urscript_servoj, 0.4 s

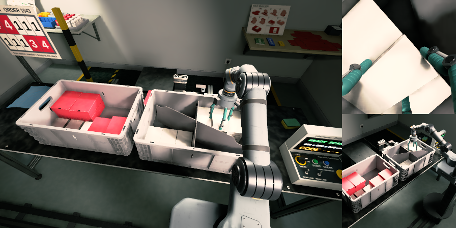R joints 10 -13 58 67 -21 76 -109, 641 -4 143, -16 0 -99, -99 0 16, 107. Torso joints 740. Base. Head 10 49. Camera 17 183 871, 65 12 -75, 17 -98 0
servoj([0.1795, -0.2292, 1.0160, 1.1636, -0.3603, 1.3224, -1.9001])
rq_move(42)
set_torso([0.740])
set_base([0.000, 0.000, 0.0000])
set_head([0.1752, 0.8483])

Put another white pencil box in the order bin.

servoj([0.2617, -0.3442, 0.7657, 1.5884, -0.2267, 0.8917, -1.7310])
rq_move(64)
